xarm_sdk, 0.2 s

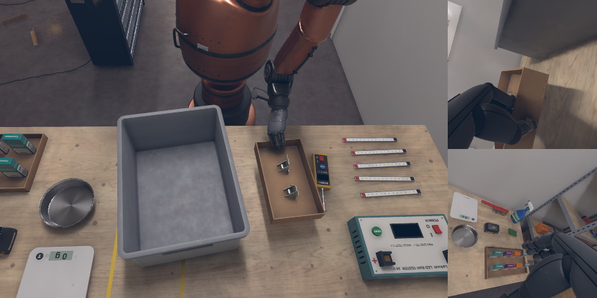R 567 18 1453, 0 0 -100, 100 0 0, 81, tips 13 -10 103, 18 89 104, 3 90 105, -11 90 102. L 299 480 1008, 3 39 -92, -88 -43 -21, 0, tips 14 -35 103, 17 -45 105, 3 -41 105, -10 -38 102. Camera 778 655 1734, -41 -33 -85, -68 73 5
right.set_servo_cartesian([567.3, 17.8, 1453.4, -180.0, 0.0, 90.0])
right.set_gripper_position(850)
right.move_thumb(12.5, -10.3, 103.3)
right.move_index(17.8, 89.0, 104.3)
right.move_middle(3.3, 89.6, 105.3)
right.move_ring(-10.6, 89.9, 102.2)
left.set_servo_cartesian([298.7, 480.0, 1007.7, -166.9, 19.5, -59.3])
left.set_gripper_position(0)
left.move_thumb(14.2, -34.8, 103.3)
left.move_index(17.0, -45.3, 105.0)
left.move_middle(2.6, -41.0, 104.8)
left.move_ring(-9.6, -38.1, 102.1)

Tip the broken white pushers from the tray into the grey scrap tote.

right.set_servo_cartesian([567.1, 17.6, 1453.6, -180.0, 0.0, 90.0])
left.set_servo_cartesian([299.1, 479.7, 1010.6, -166.7, 19.5, -59.2])
left.set_gripper_position(2)
left.move_thumb(16.6, -66.8, 83.3)
left.move_index(15.7, -23.9, 93.1)
left.move_middle(4.3, -30.4, 98.7)
left.move_ring(-8.9, -33.1, 99.2)
